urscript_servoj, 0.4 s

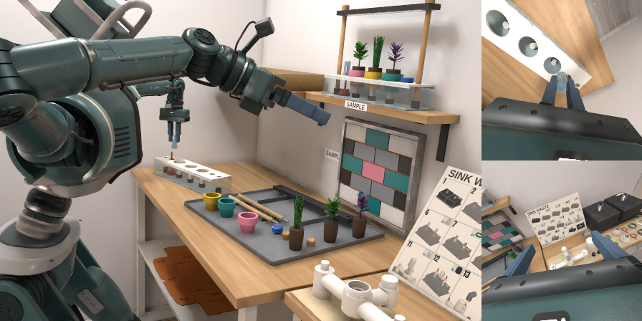R joints 2 112 25 128 -107 49 -123, 480 -304 424, 91 7 -40, 8 -100 0, 110. L joints 78 106 -78 65 -86 91 23, 198 742 160, 0 -1 -100, -90 44 -1, 19. Torso joints 357. Base. Camera 301 -1046 517, 9 97 -24, 100 -8 5
servoj([0.0275, 1.9522, 0.4374, 2.2262, -1.8695, 0.8481, -2.1433]) # right
rq_move(0) # right
servoj([1.3577, 1.8558, -1.3694, 1.1348, -1.5076, 1.5959, 0.4056]) # left
rq_move(211) # left
set_torso([0.357])
set_base([0.000, 0.000, 0.0000])

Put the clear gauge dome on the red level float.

servoj([0.0283, 1.9513, 0.4370, 2.2264, -1.8694, 0.8491, -2.1440]) # right
servoj([1.3324, 1.7649, -1.3558, 0.8837, -1.5181, 1.5883, 0.2612]) # left
rq_move(221) # left
set_base([0.000, 0.000, -0.0001])
